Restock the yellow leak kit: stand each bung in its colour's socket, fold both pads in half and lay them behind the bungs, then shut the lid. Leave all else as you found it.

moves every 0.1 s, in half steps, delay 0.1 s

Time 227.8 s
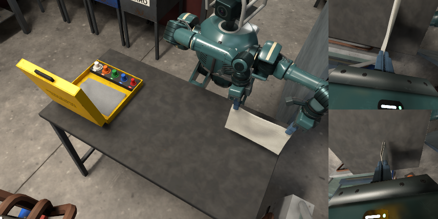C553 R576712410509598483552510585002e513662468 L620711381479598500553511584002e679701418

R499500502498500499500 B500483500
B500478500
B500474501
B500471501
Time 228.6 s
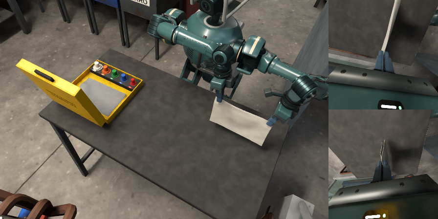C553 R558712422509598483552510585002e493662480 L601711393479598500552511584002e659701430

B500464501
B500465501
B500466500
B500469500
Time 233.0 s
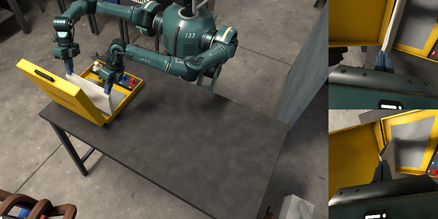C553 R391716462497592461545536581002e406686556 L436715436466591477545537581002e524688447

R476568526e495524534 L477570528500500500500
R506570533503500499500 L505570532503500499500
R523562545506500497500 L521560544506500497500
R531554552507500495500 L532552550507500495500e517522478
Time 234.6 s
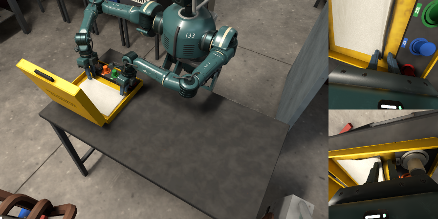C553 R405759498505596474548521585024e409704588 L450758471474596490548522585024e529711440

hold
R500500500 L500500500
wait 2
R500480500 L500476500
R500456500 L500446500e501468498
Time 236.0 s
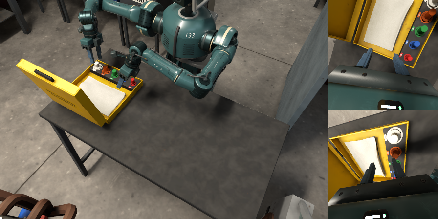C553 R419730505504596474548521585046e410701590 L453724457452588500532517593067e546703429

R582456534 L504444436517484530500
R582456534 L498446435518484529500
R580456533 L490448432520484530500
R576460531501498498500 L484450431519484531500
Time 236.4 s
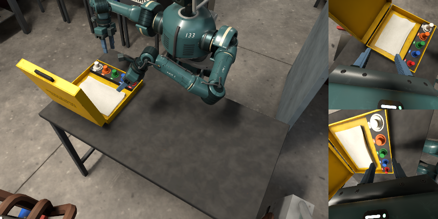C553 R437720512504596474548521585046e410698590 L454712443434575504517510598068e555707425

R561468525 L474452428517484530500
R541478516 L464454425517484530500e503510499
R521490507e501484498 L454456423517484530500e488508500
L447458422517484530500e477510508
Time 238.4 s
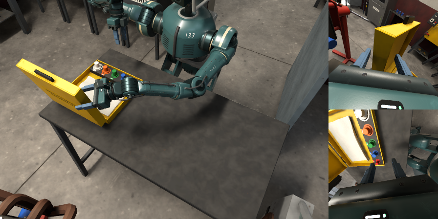C553 R449713517505596474547520586046e410694588 L419694412404528503499489599068e536711434

L538486556477522517500
L540490559475522516500e546538480
L540494559473522515500
L538498558473522515500
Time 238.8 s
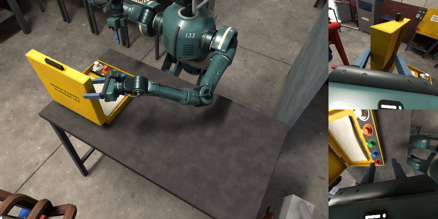C553 R449713517505596474547520586046e410694588 L428692424402518513515509598068e546719430

L538502558474524513500
L539506557474524510500
L539510554474522510500
L535514552473522512500
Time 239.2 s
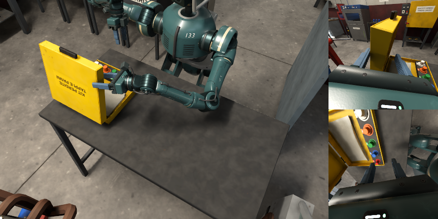C553 R449713517505596474547520586046e410694588 L436693436404513526529530591068e552727429

L533516551472522509500
L531518547471520507500
L528518543469520506500
L528522541469520506500
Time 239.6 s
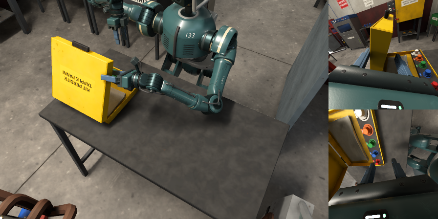C553 R449713517505596474547520586046e410694588 L443697447408514538539551576068e556732429

L527526542469520506500
L526532544468518505500
L526534544468518505500
L525540546467518502500e515504497
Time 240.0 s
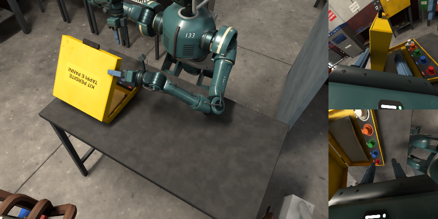C553 R449713517505596474547520586046e410694588 L449704456413521545546569556068e559734429

L523544545467516502500e516500495
L520546541465514501500e513502498
L520548539466514499500e510504499
L518552538466514499500e510502499
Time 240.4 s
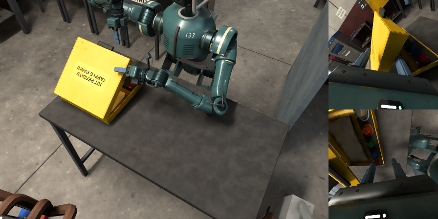C553 R449713517505596474547520586046e410694588 L454714466419533548550581531068e562735429

L515554534466512499500
L515556531464510498500
L512558527464508498500
L510560526464508498500
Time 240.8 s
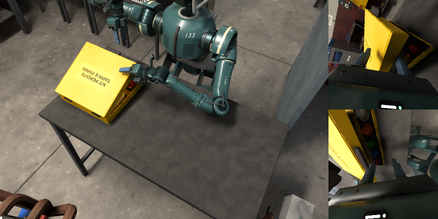C553 R449713517505596474547520586046e410694588 L457726472422546543552585504068e563735429

L510562524465508497500
L510558519467506497500
L513552514470504497500
L533532507478504494500
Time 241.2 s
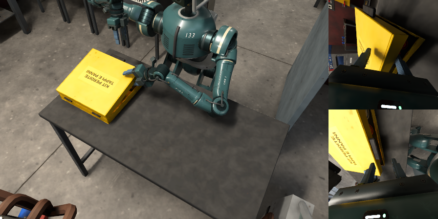C553 R449713517505596474547520586046e410694588 L459739477425557534554582480068e564735429

L551510503486506492500
L550502512487510486500
L540508523483512481500
L527518522486510485500
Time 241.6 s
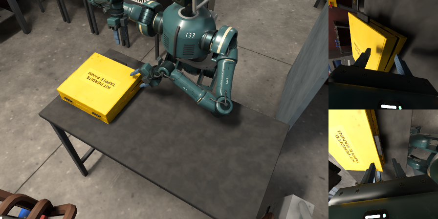C553 R449713517505596474547520586046e410694588 L469741480433568531559573467068e566731426

L515526513492506491500
L508532507496504495500
L503532504499502497500
L501530503
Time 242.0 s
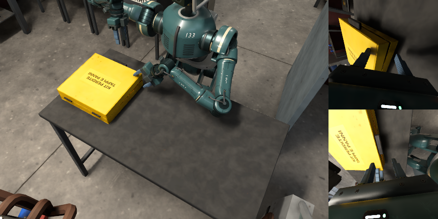C553 R449713517505596474547520586046e410694588 L471745481436571530560571463069e566731427

L502518501
L506494497
L511470492
L522440485
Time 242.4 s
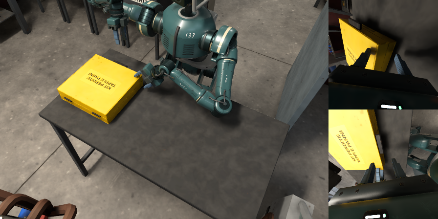C553 R449714517505596474547520586046e410694588 L472744481437572530561570463068e567730426

L535422478
L549426470
L557440463
L550456468
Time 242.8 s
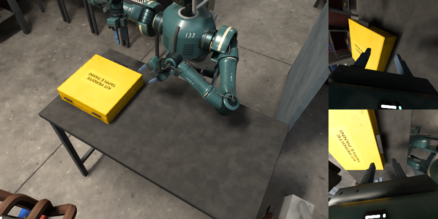C553 R449713517505596474547520586046e410694588 L482729475437572530562569462068e575722423

L535472478
L517486491
hold
hold
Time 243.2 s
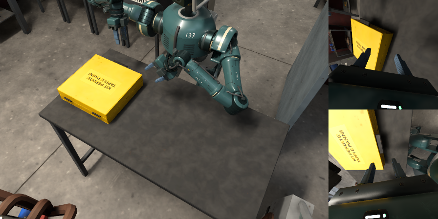C553 R449713517505596474547520586046e410694588 L487725472437572530562569462068e580720422

hold
hold
hold
hold
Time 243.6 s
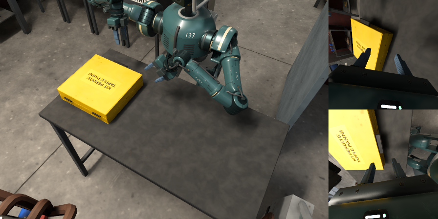C553 R449713517505596474547520586046e410694588 L487725472437572530562569462068e580720422

hold
hold
hold
hold
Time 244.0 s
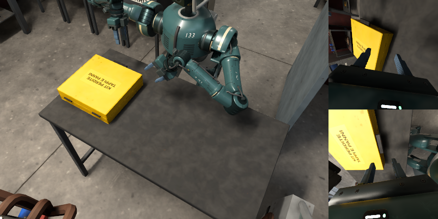C553 R449713517505596474547520586046e410694588 L487725472437572530562569462068e580720422

done
